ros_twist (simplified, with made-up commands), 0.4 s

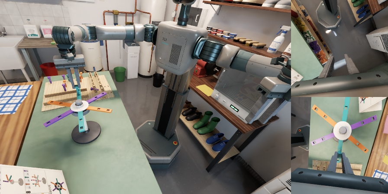R 682 -219 1166, 0 0 -100, 91 -41 0, 17. L 362 553 1273, -1 0 -100, -70 71 1, 44. Base. Camera 912 448 1595, -63 -49 -60, -67 74 10

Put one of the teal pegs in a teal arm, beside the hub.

right_twist: {linear: {x: -0.001, y: 0.000, z: -0.029}, angular: {x: 0.00, y: 0.00, z: 0.00}}
right_gripper: {position: 0.009}
left_twist: {linear: {x: 0.000, y: 0.000, z: 0.000}, angular: {x: 0.00, y: 0.00, z: 0.00}}
left_gripper: {position: 0.044}
cmd_vel: {linear: {x: 0.000, y: 0.000}, angular: {z: 0.000}}
